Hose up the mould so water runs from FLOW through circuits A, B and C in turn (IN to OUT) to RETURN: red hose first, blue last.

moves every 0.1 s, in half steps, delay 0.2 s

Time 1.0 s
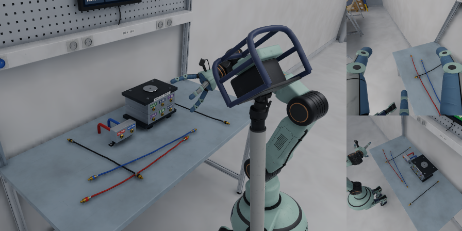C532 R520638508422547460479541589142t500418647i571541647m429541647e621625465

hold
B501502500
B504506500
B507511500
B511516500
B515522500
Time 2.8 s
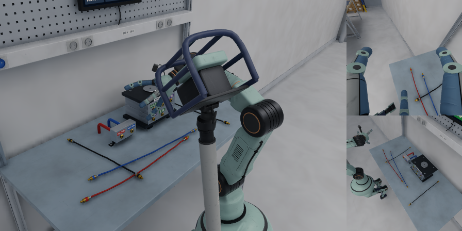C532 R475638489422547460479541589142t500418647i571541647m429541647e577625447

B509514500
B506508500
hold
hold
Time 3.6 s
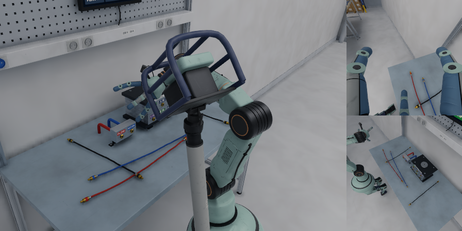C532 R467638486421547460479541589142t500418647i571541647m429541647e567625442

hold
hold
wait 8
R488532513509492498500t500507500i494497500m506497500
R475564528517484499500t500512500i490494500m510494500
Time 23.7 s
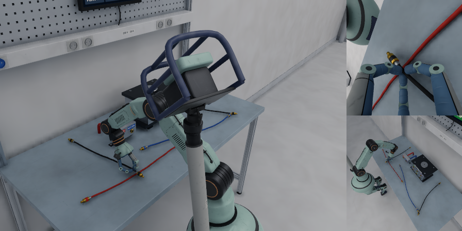C532 R463754528546582466435557550007t500486631i510503633m491503633e494653510

hold
hold
R495472482498502499500
R487446461498504501500
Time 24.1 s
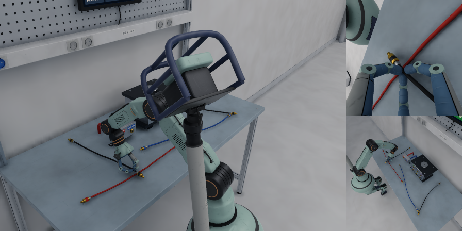C532 R463754528546582466435557550007t500487631i510503633m491503633e494653510

R479444437500506500500
R473460423501508498500
R468474413501510498500
R462484409500512500500
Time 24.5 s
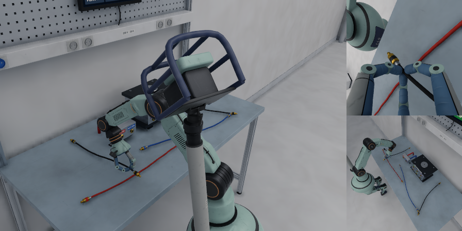C532 R460745518544582464436557552007t500487632i510503633m491503633e496648505

R458492410500512500500
R453494413500512500500
R446498417499514502500
R438500421499514502500
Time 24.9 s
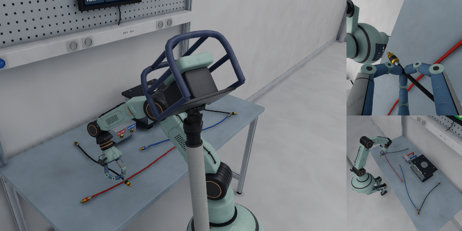C532 R451741498542582461441557557007t500487632i510503633m491503633e495645498

R433502425500514500500
R431504431500512500500
R426506434499514502500
R423506437499514502500i490497494
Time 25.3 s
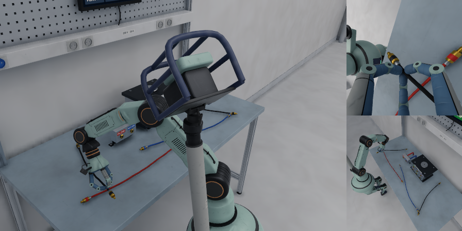C532 R438741481538582457447557563007t500487632i510503633m491503633e490648492

R420510440498514501500
R417518448498514501500
R418528459499514502500
R423538473499512502500
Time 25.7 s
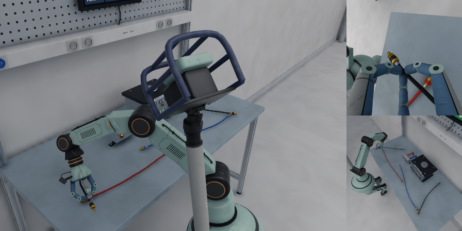C532 R421743468533582453453557567007t500487632i510503633m491503633e480657487

R434546491499508502500
R446548505498504501500
R461544513
R473536515
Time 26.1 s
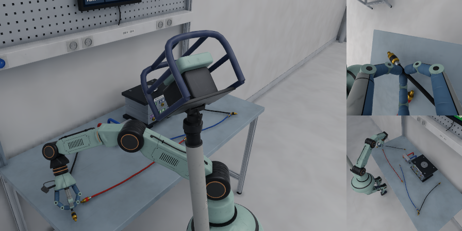C532 R405751462530582451458557570007t500487632i510503633m491503633e470673484

R486520511t500501499i494499496m506499496
Rt500496500i502504498m498504498
R501500502502500501500t500493501i507507499m492507499
Rt500492502i507507500m491507500
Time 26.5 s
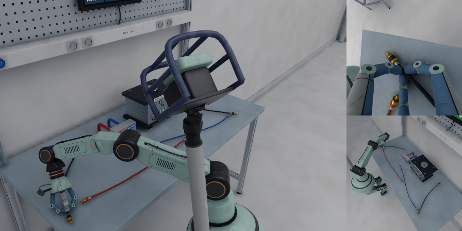C532 R400757465530582450458558570007t500486631i511504633m490503633e465685485

R500500500t500496501i506505501m493505501
Ri503502500
Ri501500500m499501500
hold
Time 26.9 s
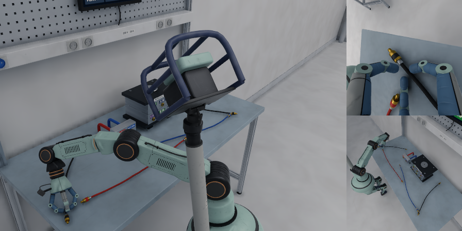C532 R400757465530582451458557570026t500479633i518511633m482510633e465684485

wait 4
R499498502
R498496501
hold
hold
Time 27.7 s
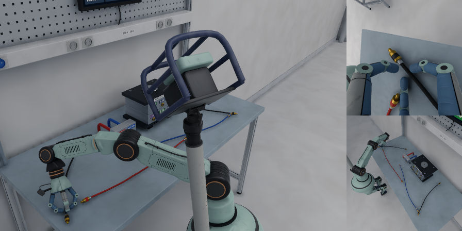C532 R400757465529582451458557570026t500479633i518510632m481511633e465684485

R499500502
hold
R499496502
R496480513502498501500
R495462530506498502500
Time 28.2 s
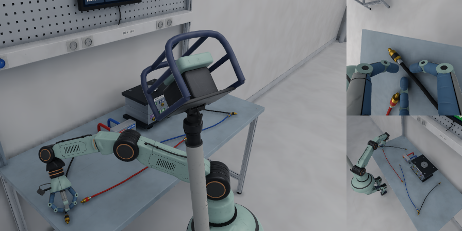C532 R400757465530582451458557570026t500479633i518510632m481511633e465685485

R512456552508506500500
R532458568509516498500
R550468571511524497500
R557478567515530498500
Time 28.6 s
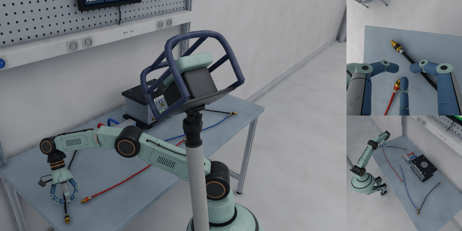C532 R401749473528584454460554574026t500479633i518510632m481511633e467681488

R562486565519532499500
R565492563520532498500
R563494561520530498500
R561494560520530498500
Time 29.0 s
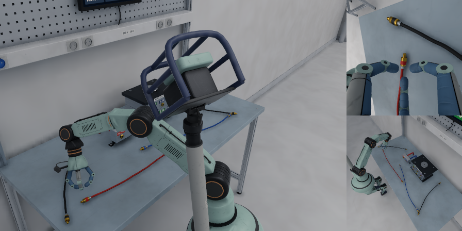C532 R413745488518589458479545587026t500479633i518510632m481511633e479661494

R563494561520530498500
R565494561520530498500
R564494559521530498500
R563494561521530498500
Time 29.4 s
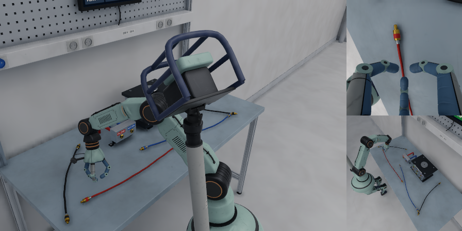C532 R427744502511594468500533595026t500479633i518510632m481511633e491648496

R561494560521528498500
R561494560522528496500
R563494561522530496500
R563494561520530498500
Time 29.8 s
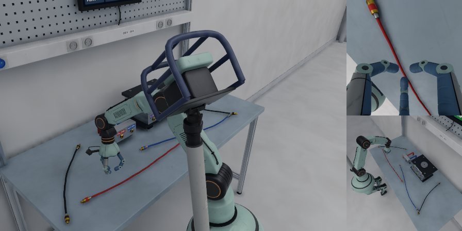C532 R440743516506598480522518596026t500479633i518510632m481511633e503639496

R563494561520530498500
R563494561522530496500
R562496558521528498500
R561496560521530498500
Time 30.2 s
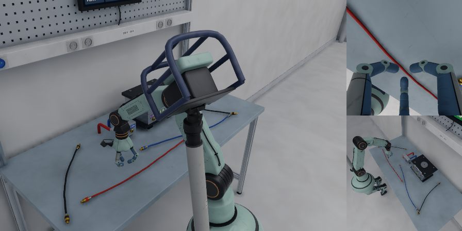C532 R454742529505600494544503590026t500479633i518510632m481511633e513633496

R563494563521530498500
R561494560520530498500
R560496558520530498500
R561496560520532498500
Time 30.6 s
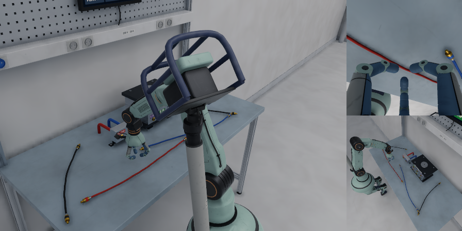C532 R468741543506600508563490577026t500479633i518510632m481511633e520629494

R561496562521530498500
R561496560521530498500
R561496560520530498500
R561496560520530498500
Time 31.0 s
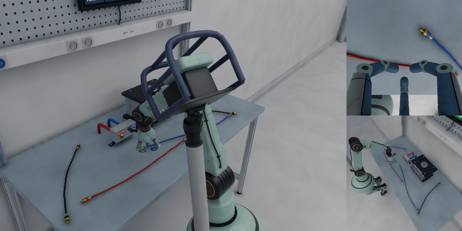C532 R481740557510597520579480558026t500479633i518510632m481511633e524628494

R561496562521530498500
R561494562521532498500
R561496560519532499500
R561496560519530499500
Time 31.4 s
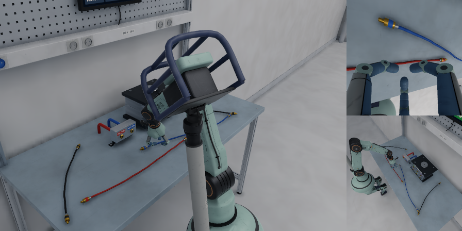C532 R495739570516594531590473535026t500479633i518510632m481511633e526627496

R561498562520530498500
R561500562520532498500
R558504563518532501500
R557508561518532501500
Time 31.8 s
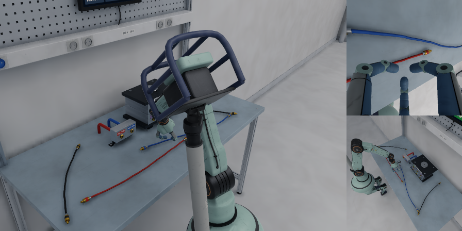C532 R509738584525589539595469509026t500479633i518510632m481511633e527628499

R554518556516530501500
R546526549513526500500
R535532538511520499500
R523532528509510498500
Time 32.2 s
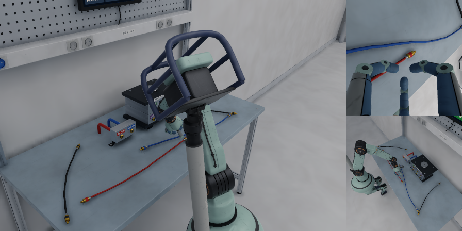C532 R521741596533585542594471484026t500479633i518510632m481511633e526632507

R511522514505504497500
R503508503
hold
hold
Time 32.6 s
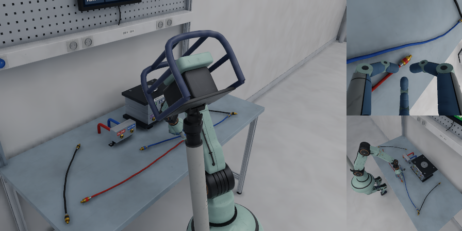C532 R525746601537582543592471475026t500479633i518510632m481511633e524636514

R504504501495498515500
R506506502489498528500
R508506500486498531500
R506506502488498534500
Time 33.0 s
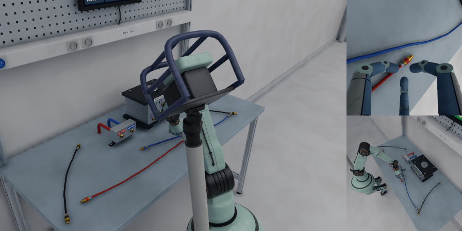C532 R526747601531585542594477476026t500479633i518510632m481511633e525635514

R505508504493498536500
R506510502500496534500
R506512502507496531500
R506514502510496528500
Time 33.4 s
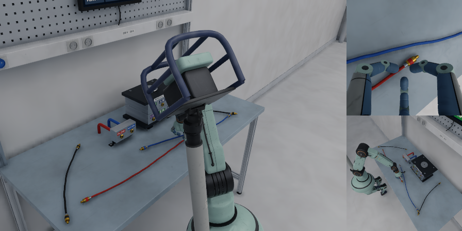C532 R527749602508593536598500479026t500479633i518510632m481511633e531634514

R507514504516498515500
R507516504524500503500
R504514501520500496500
R504510499514500489500
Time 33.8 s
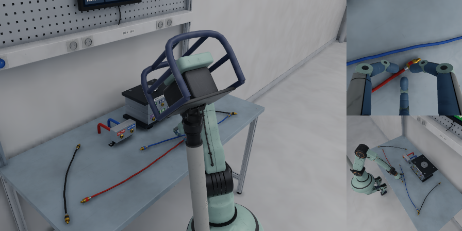C532 R528752603493589545597517482026t500479633i518510632m481511633e534633515

R502508501510500488500
R500510500510502488500
R501510504513502485500
R503512505517502478500
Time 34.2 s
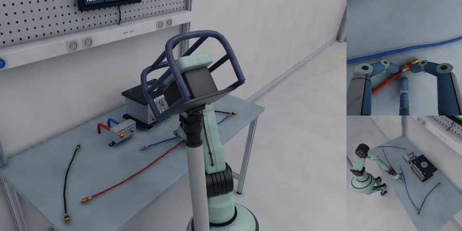C532 R529754603499584554598512483026t500479633i518510632m481511633e533633515

R501510504512502472500
R498508506503506468500
R500508508492508470500
R500508506485510475500m497501503
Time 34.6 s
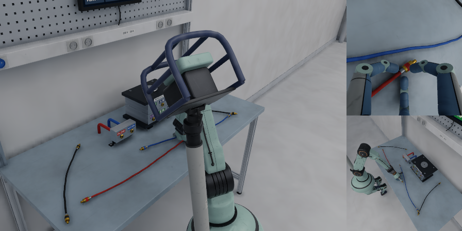C532 R530755604514578562598496482024t500479633i518510632m484509631e529635516

R500506506479512479500m496501503
R498506506476514482500t500504500i497498500m500499502
R497506503482510490500t500505500i496498500m504497500
R498504501t500505500i496498500
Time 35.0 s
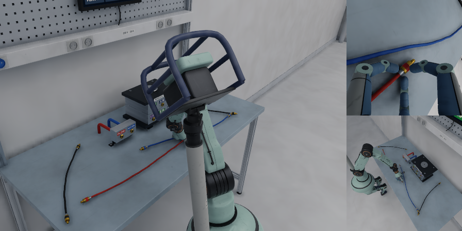C532 R530757605534580549594476475026t500479633i518510632m482510633e525639520

R500504500t500504500i499500500m505497499
R500508500t500504500m505497500
R499508502t500504500m505498500
Rt500499500m501500499
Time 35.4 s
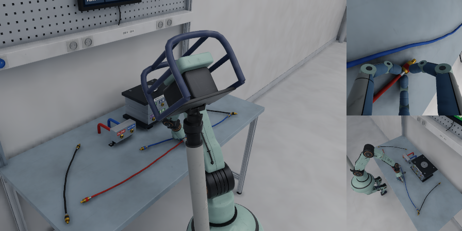C532 R530758604538582543592471474017t500485633i517510633m487507633e523641522

Rt500502498i495497498m504497497
Rt500503497i493496497m505496496
R501502502t500503498
R499498502
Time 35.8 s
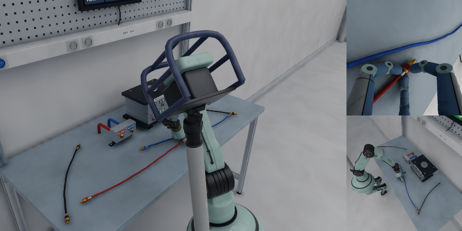C532 R530758604538582543592471474015t500487632i518510632m489507633e523641522

R499486502i495497499
R502470501
R502454501t500503498
R500442500t500504498i498499499
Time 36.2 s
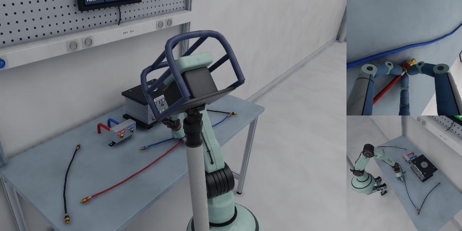C532 R530756605537582543592472474011t500487632i513507630m489507633e523641522

R498458499m505496496
Rt500505497i497498498m506495495
R499498502i496498499m507495495
Rt500506497i496498499
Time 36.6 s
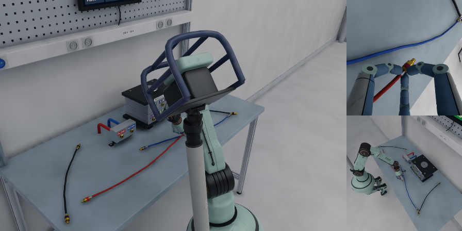C532 R530746604537582543592472474010t500487632i512507630m489507633e526636516

Rm508494495
R500498500500498500500m508494494
R494488507501490498500t500506496
R485476514501478498500
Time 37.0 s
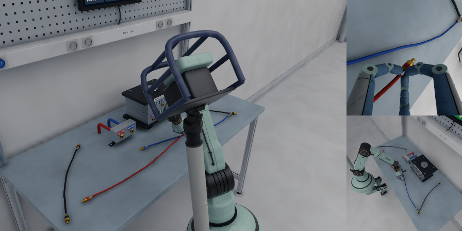C532 R530746605537582543592472474009t500487633i510506629m490507633e526636516

R485472516504470499500
R489476516509466498500
R492478514513464498500
R492478512513464500500
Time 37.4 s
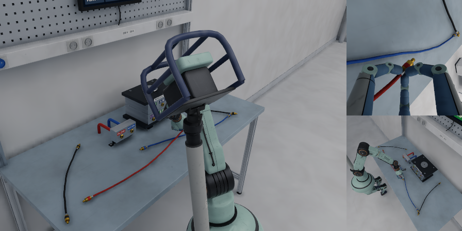C532 R527742608530580551595471490008t500487633i510506629m490507633e527635513

R492478514512464502500
R491478516511466503500
R490476518507464504500
R490472520505462504500
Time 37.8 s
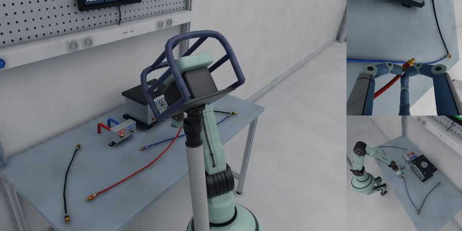C532 R525737611515575565595470512008t500487633i509506629m490507633e530631509

R492474519503466503500
R493478517502470501500
R492478519502472501500
R492476520504470501500
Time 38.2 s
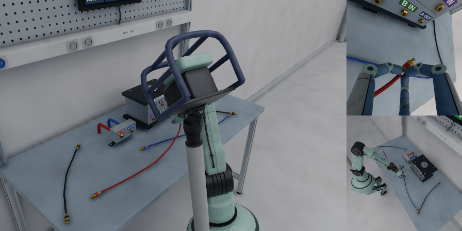C532 R523731615496573569589472535008t500487633i509506629m490507633e533629507

R491476524504466499500
R489474528502464499500
R487476529497464497500
R486478531496462493500
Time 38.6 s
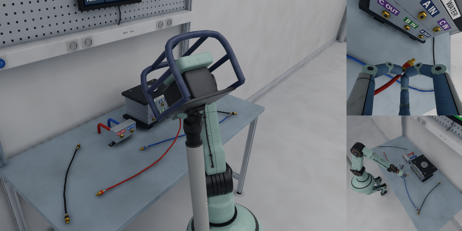C532 R520726620480571568578470555008t500487633i509506629m490507633e536629508

R486484533495464490500
R483490535493466489500
R483500535496464493500
R481506536499462498500
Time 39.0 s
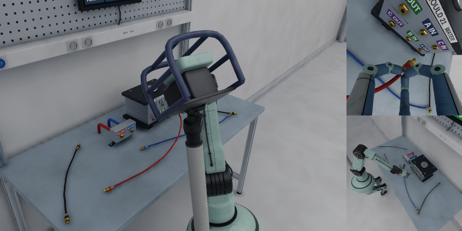C532 R517722626467575558559468574007t500487633i508505628m490508633e537632514

R480508538502462501500
R478508537503464503500
R475506534501474502500
R474504530502486501500
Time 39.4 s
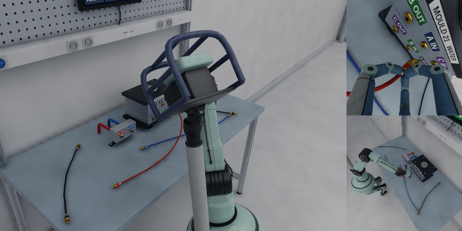C532 R512724634455576546535468588006t500487633i507505628m490508633e539638525

R480502519502494501500
hold
hold
hold
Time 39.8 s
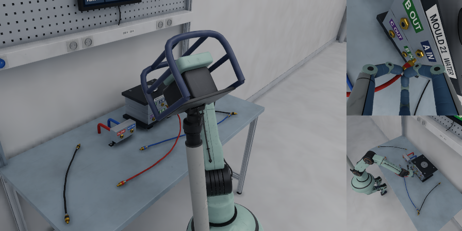C532 R507724639450576542526467591006t500487633i507505628m490508633e539644532

R492500506
R484500512
R484500512
R487500509
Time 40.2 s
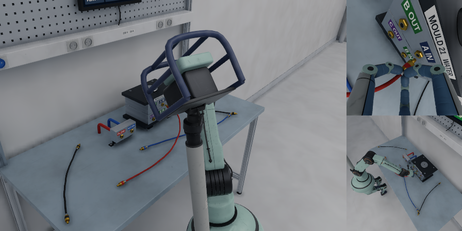C532 R506724640450575542526467591006t500487633i507505628m490508633e539645533

R492502506
R498506508
R500508508
R498508508
